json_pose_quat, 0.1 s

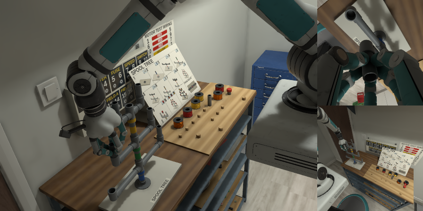R 525 304 257, 2 -18 -98, 4 -98 19, 13, tips 0 -16 145, 14 -4 146, 8 11 146, -8 11 146, -15 -4 146. Base. Camera 12 757 767, 51 -70 -50, -84 -54 -10
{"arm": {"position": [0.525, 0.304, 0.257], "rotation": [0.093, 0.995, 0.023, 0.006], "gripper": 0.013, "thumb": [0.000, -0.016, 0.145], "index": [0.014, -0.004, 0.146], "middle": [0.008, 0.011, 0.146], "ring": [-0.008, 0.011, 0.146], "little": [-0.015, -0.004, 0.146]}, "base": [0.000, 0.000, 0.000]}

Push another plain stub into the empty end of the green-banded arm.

{"arm": {"position": [0.525, 0.305, 0.259], "rotation": [0.092, 0.996, 0.023, 0.005], "gripper": 0.000, "thumb": [0.000, 0.001, 0.135], "index": [-0.010, 0.003, 0.129], "middle": [-0.007, -0.010, 0.128], "ring": [0.007, -0.010, 0.129], "little": [0.009, 0.003, 0.130]}}
